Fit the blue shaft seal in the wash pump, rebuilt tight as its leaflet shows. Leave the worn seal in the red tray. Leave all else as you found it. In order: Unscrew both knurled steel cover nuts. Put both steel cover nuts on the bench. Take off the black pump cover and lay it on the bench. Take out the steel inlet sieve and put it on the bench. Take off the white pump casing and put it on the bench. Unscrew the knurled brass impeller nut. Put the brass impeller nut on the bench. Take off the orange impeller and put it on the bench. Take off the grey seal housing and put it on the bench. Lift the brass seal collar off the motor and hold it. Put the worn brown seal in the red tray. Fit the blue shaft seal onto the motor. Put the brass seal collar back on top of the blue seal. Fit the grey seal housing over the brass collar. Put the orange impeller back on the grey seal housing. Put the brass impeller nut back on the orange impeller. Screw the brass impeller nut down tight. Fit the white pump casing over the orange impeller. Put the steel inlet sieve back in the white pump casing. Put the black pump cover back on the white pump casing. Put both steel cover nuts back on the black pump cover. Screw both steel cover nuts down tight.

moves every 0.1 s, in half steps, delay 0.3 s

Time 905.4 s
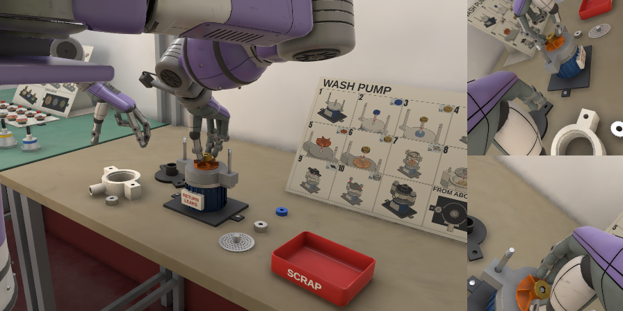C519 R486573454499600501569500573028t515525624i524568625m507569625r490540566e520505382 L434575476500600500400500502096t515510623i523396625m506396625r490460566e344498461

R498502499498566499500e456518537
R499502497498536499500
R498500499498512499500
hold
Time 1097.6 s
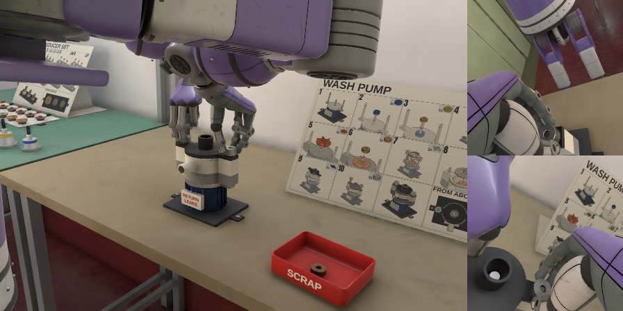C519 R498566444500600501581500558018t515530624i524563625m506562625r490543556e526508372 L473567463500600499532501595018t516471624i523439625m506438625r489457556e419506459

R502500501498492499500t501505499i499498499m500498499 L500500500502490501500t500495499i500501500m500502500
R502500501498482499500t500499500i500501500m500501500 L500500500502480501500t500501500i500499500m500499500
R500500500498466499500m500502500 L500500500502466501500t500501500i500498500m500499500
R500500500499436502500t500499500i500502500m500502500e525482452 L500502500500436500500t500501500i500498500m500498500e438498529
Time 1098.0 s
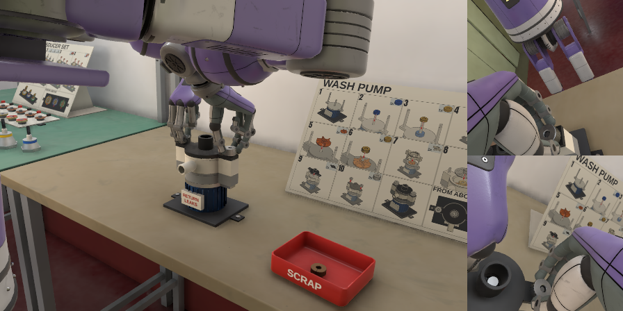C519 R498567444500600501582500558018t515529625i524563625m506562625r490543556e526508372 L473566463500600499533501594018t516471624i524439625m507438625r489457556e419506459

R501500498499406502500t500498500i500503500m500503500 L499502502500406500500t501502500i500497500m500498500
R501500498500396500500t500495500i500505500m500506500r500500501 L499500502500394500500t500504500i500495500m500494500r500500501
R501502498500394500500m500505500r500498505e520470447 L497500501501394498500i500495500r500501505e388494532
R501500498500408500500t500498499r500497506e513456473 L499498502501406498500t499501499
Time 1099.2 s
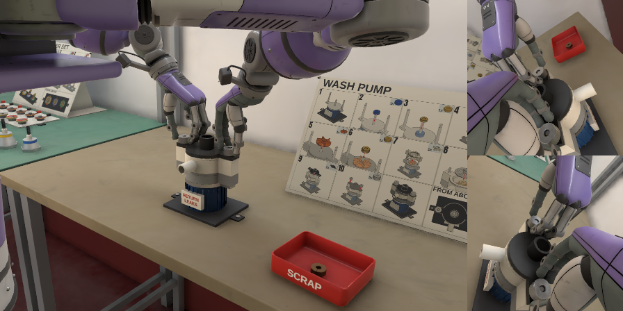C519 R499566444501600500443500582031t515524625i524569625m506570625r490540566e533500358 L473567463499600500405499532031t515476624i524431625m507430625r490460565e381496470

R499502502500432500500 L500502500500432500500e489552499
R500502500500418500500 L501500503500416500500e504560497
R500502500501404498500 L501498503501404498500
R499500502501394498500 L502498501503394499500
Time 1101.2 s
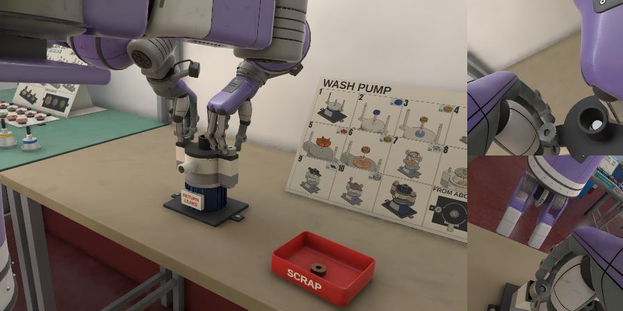C519 R498566445500600500420500440021t515528624i524564625m506563626r490540566e511506392 L473566463500600500471500404021t515471625i524436625m507435625r490460566e396510467

R500500500500564500500t504529489i498488496m499488495r500500497 L500500500500562500500t502471489i498514495m500512495
R500500500500592500500i498487495m499487494r500500497e562504422 L500498500500590500500r500500497e428478510
R501500498500604500500r500500497 L500500500500604500500r500500497
R500500500502604501500r500500497e560494405 L498500499498606499500e442468505
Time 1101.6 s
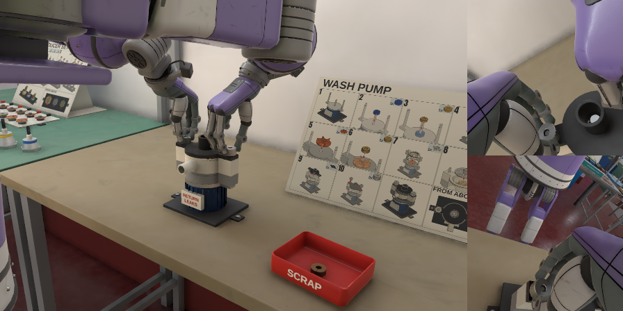C519 R498567445500600500410500457017t514531624i524563625m506562625r490540563e517507386 L473567463500600500452500412017t516469624i524437625m506437624r490460564e389507469

R500500500502594501500m500488495r500501497 L498500499498596499500m499512495r500500497e468458505
R500498500501582503500 L500500500498582499500r500499497
R500498500501574503500 L500500500498572499500
R500500500502572501500r500501498e520468456 L499500502498570499500
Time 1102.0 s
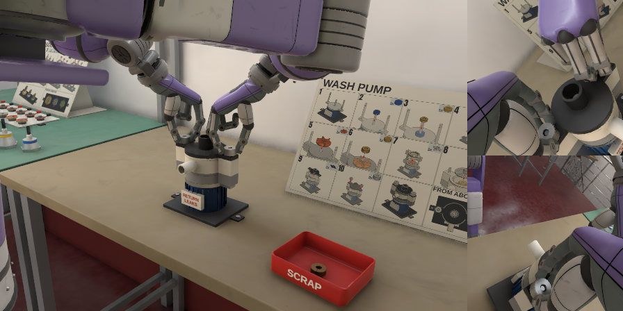C519 R499567444501600499404501529016t514531624i524563625m505562624r490540559e529505368 L473567463499600500406499467017t515468624i524438625m506436625r490460560e378500470

R500500500500570500500 L502500501500570500500r500499498
R500500500500568500500 L502500501500570500500e524518498
R500500500500568500500e505472482 L502498501498570499500
R498500499502568501500e504504484 L501498498498570499500
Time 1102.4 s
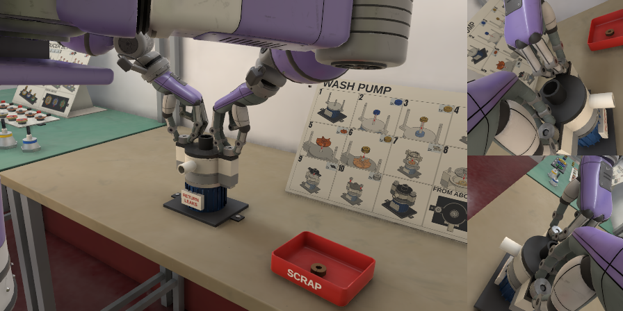C519 R499567444501600500433501574016t514531624i524563625m506562625r490542557e533500358 L473567463499600500402499519017t515468624i524438625m506436624r490459558e379499470

R497500501501570503500e502540485 L501498498498572499500
R499500502500576500500e497562494 L501498498500576500500
R499500502500592500500 L501500498502592501500
R501500503500606500500 L501500498500604500500
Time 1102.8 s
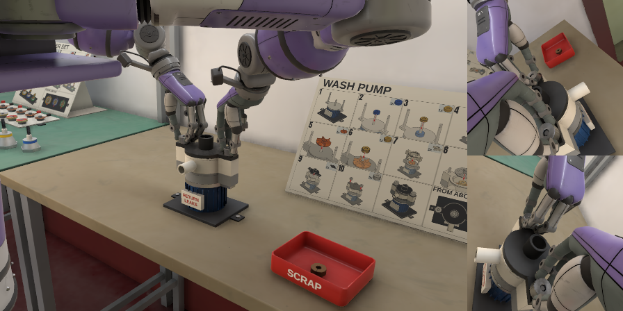C519 R498567444500600500475501597016t514531624i524563625m506562625r490542556e534500355 L473567463500600500423500564016t516469624i524438625m506437624r490458556e387504469

R501500503500612500500 L501500498500612500500e615498466
R502500501501604498500 L501498498502604501500
R502498501501586498500 L501498498502586501500
R502498501499558497500e474502550 L499498497501556503500t501473489r500499500
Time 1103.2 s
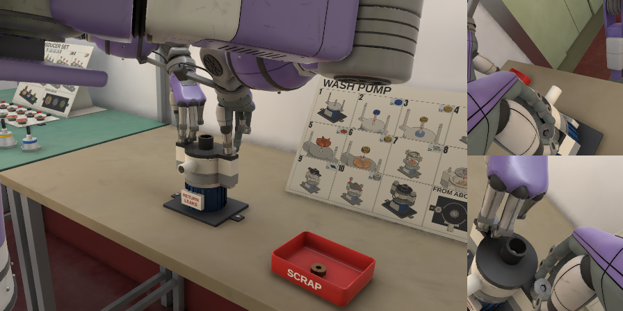C519 R498567444499600499541501591016t514531624i524563625m506562625r490542556e531509361 L473567463500600499479501598016t516469624i524438625m506437624r490458556e407506465

R502498501498530499500 L499498497501528503500
hold
hold
R500500500500500500500 L500500500500500500500
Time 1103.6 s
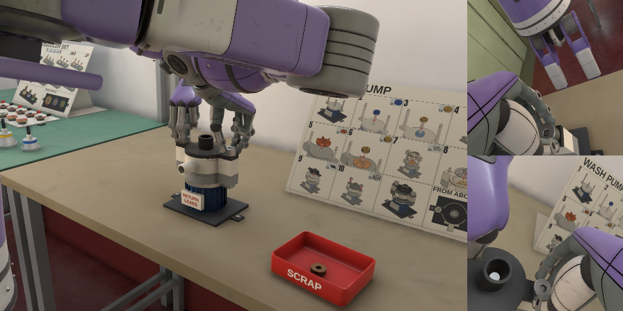C519 R498567444500600501582500557016t514531624i524563625m505562625r490542556e526512371 L473567463500600499533500595016t516469624i524438625m506437624r490457556e420506459

hold
hold
hold
R500500500500500500500 L500500500500500500500t500473489
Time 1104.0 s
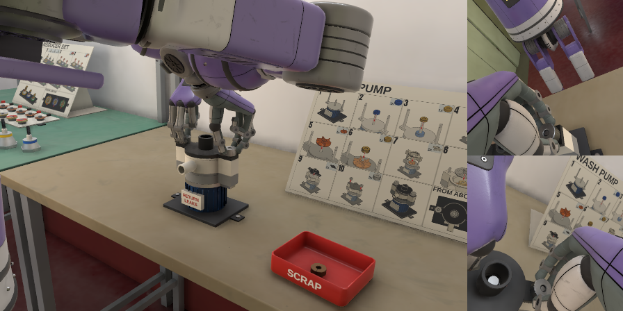C519 R498567444499600501583500556016t514531624i524563625m505562625r490542556e526512371 L473567463501600499534501594016t516469624i524438625m506437624r490457556e420506459

hold
Rt506528489r500501499
hold
hold
R502500501498496499500t503516495i499492498m500493497 L501498498502496501500t500485495i499507498m500507497
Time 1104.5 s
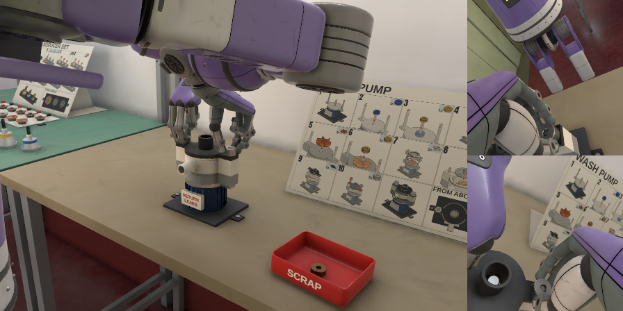C519 R498567444499600501583500556016t514531624i524563625m505562625r490542556e526512371 L473567463501600499534501594016t515469624i524438625m506437625r490457556e420506459

R502500501498492499500t500501500i500499500m500499500 L500498496503492502500t500499500i500501500m500501500
R502498501498482499500t499499500i500501500m500501500 L499498497502482501500t500501500i500499500m500499500
R502500501500468500500t499499500i500502500m500502500 L501498498500468500500i500498500m500498500
R502500501500436500500t499499500i500502500m500503500 L500500500500436500500t500500499i500497500m500498500
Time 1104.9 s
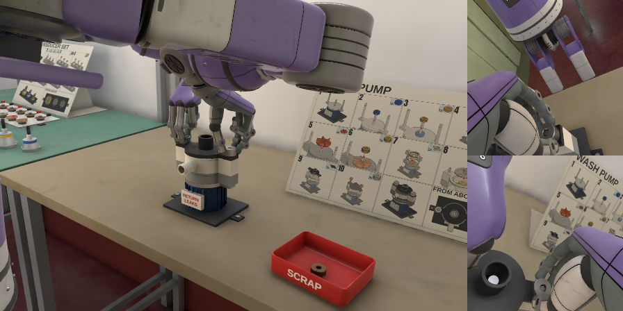C519 R498567444500600500582500558017t515530624i524563625m505562625r490543555e526512371 L473567463500600500532500595017t515470624i524438625m506437625r490457556e419506459

R501500498500406500500t500499500i500503500m500503500e534474432 L500500500500406500500t500501500i500497500m500497500e407502540
R499500497500392500500t500495499i500505500m500505500r500498504 L497500501500392500500t501505500i500494500m500496500r500501503
R500500500500394500500t500495499i500503500r500497506e523464446 L497498501498394499500t501505500i500496500r500501505
R502498501501404503500m501503500r500498508e515458469 L499500502498404499500r500501505
